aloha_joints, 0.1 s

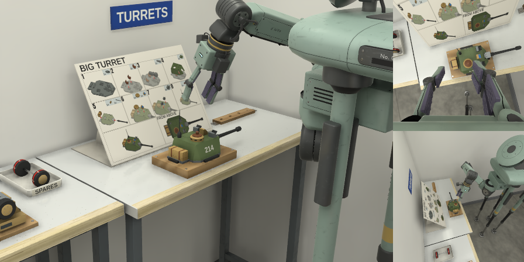R joints 57 108 -47 129 -70 99 89, 575 91 212, 40 10 -91, -11 -98 -16, 60. Torso joints 592. Base. Camera -461 989 612, 71 -61 -34, -65 -76 2
[0.998, 1.889, -0.828, 2.256, -1.226, 1.726, 1.557, 0.50, 0.592, 0.000, 0.000, 0.000]

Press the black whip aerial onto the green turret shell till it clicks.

done
